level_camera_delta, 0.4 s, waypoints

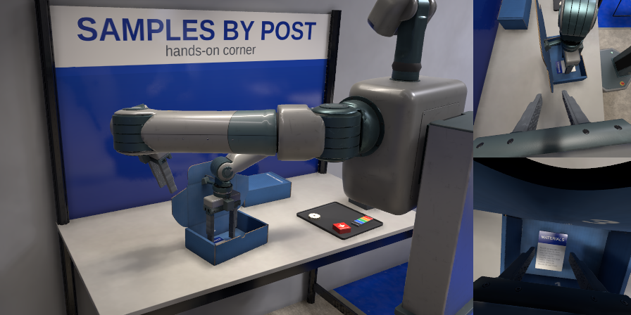R -33 752 1430, 0 100 0, 75 0 66, 85. L -211 539 1377, 27 92 27, 67 2 -74, 50. Base. Camera 1589, 1 30 95, 100 -3 0

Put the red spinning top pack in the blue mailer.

R537423526499504500500 L500500500500500500500 B500500500
